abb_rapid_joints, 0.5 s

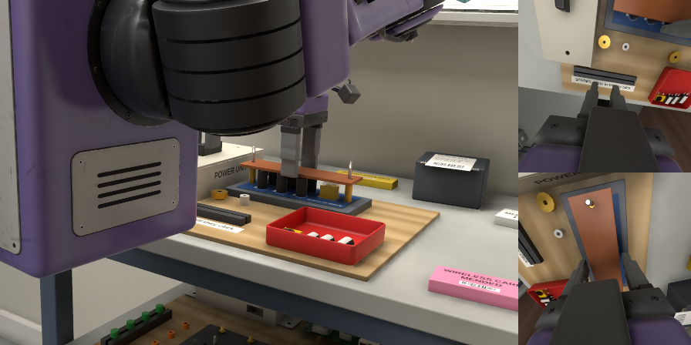R joints 105 2 65 60 -36 -92 -17, 576 17 70, 0 0 -100, 99 12 0, 63. L joints 154 11 34 116 -14 -60 70, 417 94 124, 0 0 -100, 10 -99 0, 25. Torso joints 679. Base. Camera -258 -519 288, 78 58 -23, 61 -79 5
T_ROB_R: MoveAbsJ [105.2,1.7,65.0,60.2,-36.5,-92.4,-16.8], vmax, fine, tool0;
T_ROB_R: g_MoveTo 63.3;
T_ROB_L: MoveAbsJ [153.8,11.5,33.7,115.8,-14.1,-60.4,69.8], vmax, fine, tool0;
T_ROB_L: g_MoveTo 24.7;
Set_torso [679.1];
Set_base [0.0,0.0,0.0];

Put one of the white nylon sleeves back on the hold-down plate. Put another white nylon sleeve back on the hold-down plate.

T_ROB_R: MoveAbsJ [109.7,2.4,65.2,61.0,-31.8,-95.9,-7.0], vmax, fine, tool0;
T_ROB_L: MoveAbsJ [153.5,11.3,33.7,115.3,-14.1,-60.5,69.7], vmax, fine, tool0;
Set_base [0.2,0.0,0.0];
